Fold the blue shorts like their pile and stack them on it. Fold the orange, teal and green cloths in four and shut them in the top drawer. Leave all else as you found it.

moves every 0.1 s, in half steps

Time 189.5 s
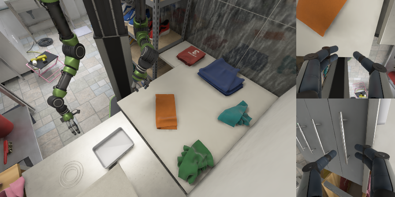C555 R372720340554547430528412463044t500469645i512530646m488530646e374635443 L479673396500600500418500443037t500527646i512474647m488474646e478631490

hold
hold
hold
R505504495t500504500i500496500m500496500
R510512487t500505500i500495500
R518520476m500496500
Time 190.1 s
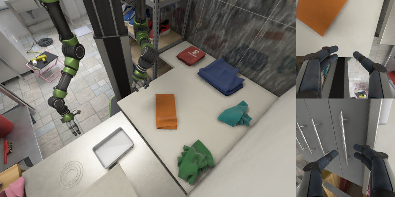C555 R373721339554547430529412463038t500472645i512527646m488527646e373635442 L479673396500600500418500443037t500527646i512474647m488474646e478631490

R521526469
R525528465t500509498i500493499m500493499
R525528465t500503500i500498500m500499500
R523524469t500499500i500501500
R522522473m500502501
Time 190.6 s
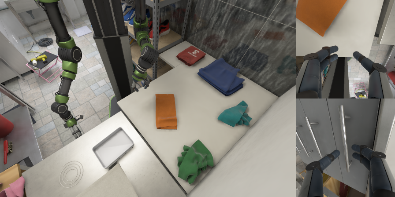C555 R378726332554547430529412463031t500476645i512523646m488524646e371635434 L479673396500600500418500443037t500527646i512474647m488474646e478631490

R520518475
R519516478
R517512480
R514510484
R512508488
